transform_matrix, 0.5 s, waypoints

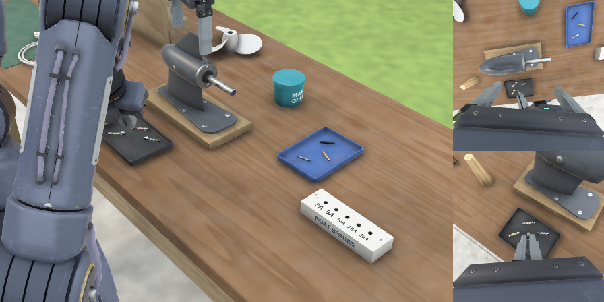R 318 224 61, 32 38 -87, 76 -64 0, 5. L 448 200 221, 0 0 -100, 0 -100 0, 110. Camera 37 -758 744, 36 71 -60, 89 -46 -2
right matrix: 0.558 0.765 0.321 0.318 0.663 -0.644 0.381 0.224 0.498 0.001 -0.867 0.061; gripper: 0.005
left matrix: 1.000 0.000 -0.002 0.448 0.000 -1.000 0.000 0.200 -0.002 0.000 -1.000 0.221; gripper: 0.110

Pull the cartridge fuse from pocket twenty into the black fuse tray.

right matrix: 0.558 0.764 0.322 0.320 0.663 -0.645 0.381 0.227 0.499 0.001 -0.866 0.057
left matrix: 1.000 0.000 -0.001 0.447 0.000 -1.000 0.000 0.200 -0.001 0.000 -1.000 0.222
